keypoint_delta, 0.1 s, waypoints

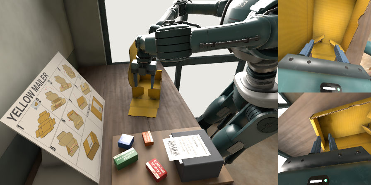R 56 398 881, -11 99 2, -19 0 -98, 24. L 13 404 713, -1 100 6, 97 3 -23, 68. Base. Camera 1296, -1 53 85, 100 3 0

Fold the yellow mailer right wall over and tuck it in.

R498513503500501494502501503 L497512498510497496502502499 B501500500
